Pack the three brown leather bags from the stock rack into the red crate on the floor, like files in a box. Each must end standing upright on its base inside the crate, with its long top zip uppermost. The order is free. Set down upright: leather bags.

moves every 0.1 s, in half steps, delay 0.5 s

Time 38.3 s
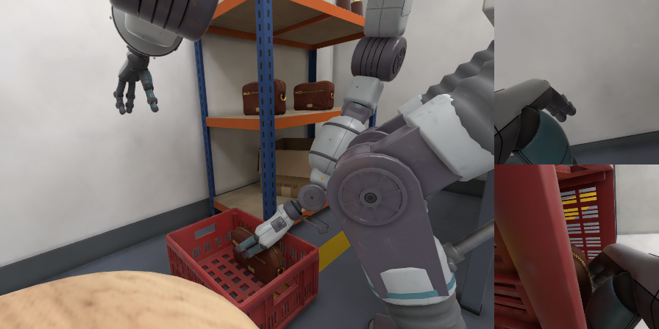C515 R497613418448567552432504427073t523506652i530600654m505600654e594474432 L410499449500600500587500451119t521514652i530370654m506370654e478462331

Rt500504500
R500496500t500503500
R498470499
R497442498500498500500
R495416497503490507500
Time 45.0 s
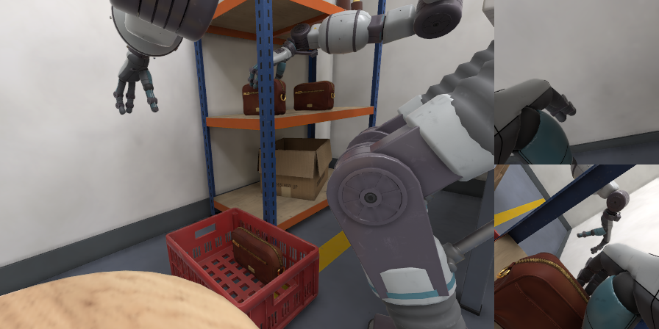C515 R517484506459589520426481436081t521507653i530609654m505609654e649439455 L410499448500600500587500451119t521514652i530370654m506370654e478462331

hold
Rt500505500i500496500m500497500
Rt500508500i500493500m500493500
Rt500511500i500490500m500490500
Rt500511500i500489500m500489500
Rt500510500i500489500m500489500
Rt500509500i500489500m500489500
R502500501t500497500i500501500m500489500
Rm500489500
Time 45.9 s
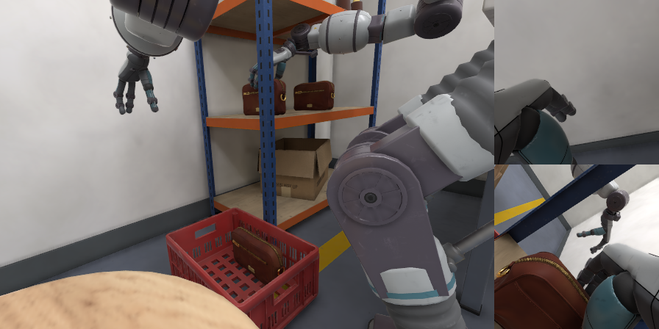C515 R517484506459589520426481436068t521514653i530602654m505603654e649439455 L410499448500600500587500451119t521514652i530370654m506370654e478462331

Rt500503499i500498500m500501500
Rt501518498i500488499m500502500
Rt502529495i500481497m501500499
Rt502526494i500484496m501493497
Rt502520495i500484496m501490498
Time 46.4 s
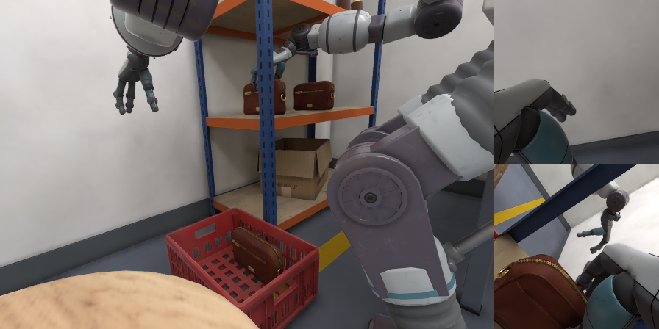C515 R517484507459589520426481436051t521519653i530595655m505586654e649439455 L410499448500600500587500451119t521514652i530370654m506370654e478462331

Ri500484496m500491498
Rt500511498m500493500
R501500498t500512497i500487497m500494500
R503492495501498506500t500513497i499487497m500495500
R508474488500492514500t500514496i499485496m500495499e507516476
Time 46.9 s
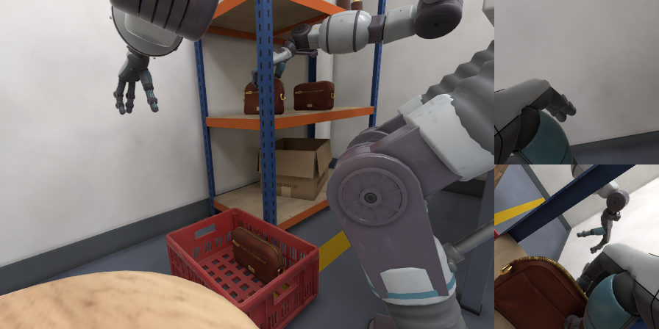C515 R517484507459589520426481436019t523542650i530580653m506582652e649439455 L410499449500600500587500451119t521514652i530370654m506370654e478462331

R515460474498482521500t500514496i499485496m500493498e508520469
R522462452497468522500t501515495e509516472
R537474433495458518500i500486495m500493497e513506480
R558482423490452512500t502517495i500485495m500493498e520492487
R582492422486450503500e530478494
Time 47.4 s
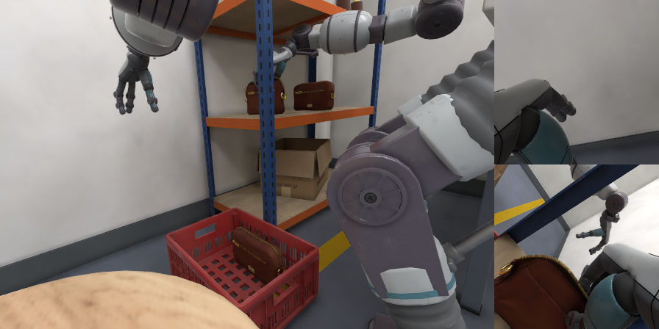C515 R518482505454587520428477434009t522545650i529574653m506575653e650440452 L410499449500600500587500451119t521514652i530370654m506370654e478462331

R604502429487452494500e539464499
R613510433486456488500
R615506434485462483500t501517494m500493496
R604500422483468479500e549452494
R581494402482474476500e545460486
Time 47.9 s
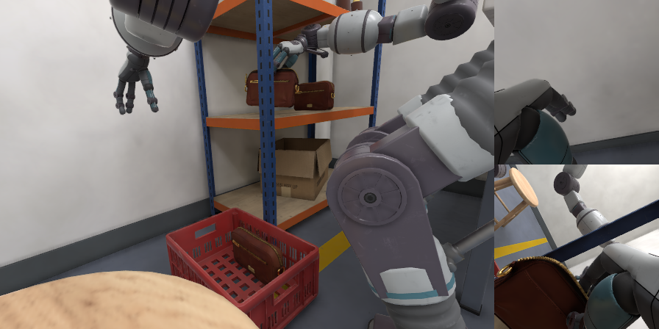C515 R529475488440580495459464416009t522544651i529573654m506574653e655441446 L410499449500600500587500451119t521514652i530370654m506370654e478462331

R541490386480478475500e529472493
R494486379480480475500e503482517
R450490386479486477500e475500534
R416504402480496480500e451522542
R400526415484506480500t501516495i500486495m501492497e438540533
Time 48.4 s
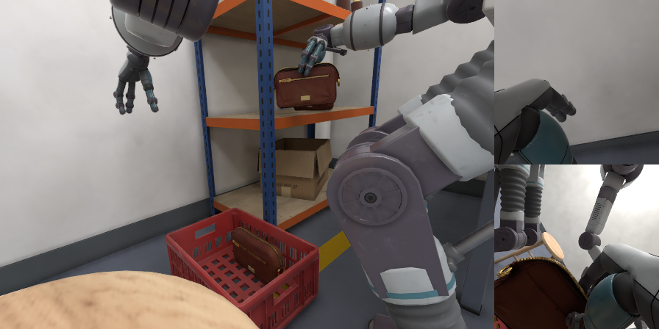C515 R555476470454584471479458412009t521544651i529573654m506574653e666432445 L410499449500600500587500451119t521514652i530370654m506370654e478462331

R399552424491514477500e437552519
R416574423499518476500e451550499
R441592418508520474500e468544484
R466600413516518475500e484534473
R484606408524514478500m500491496e494530470
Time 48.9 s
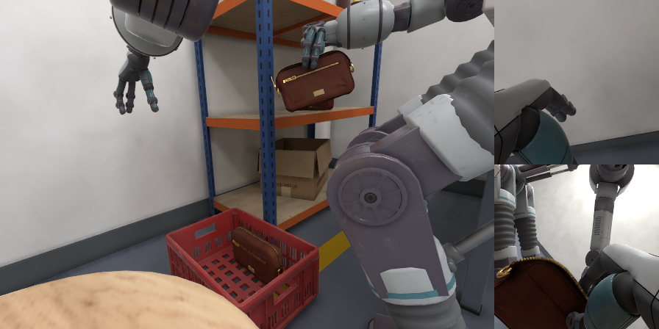C515 R545477439476585453478448418009t521544651i529573654m506574653e661432450 L410499449500600499587500451119t521514652i530370654m506370654e478462331

R484602408529512481500e489534466
R465592412533510486500e473548461
R434576423533512493500e450564453
R403558436530514498500e428578446
R379544454525518502500
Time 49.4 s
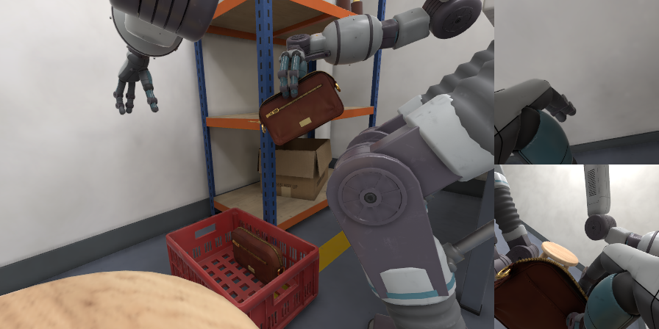C515 R531500418491592463456463418009t521544651i530573654m506574653e653443447 L410499448500600500587500451119t521514652i530370654m506370654e478462331

R367532473524520504500
R365528488524522507500
R365530498528524509500m500491495
R369540502529524514500
R376552507531522523500e430542428
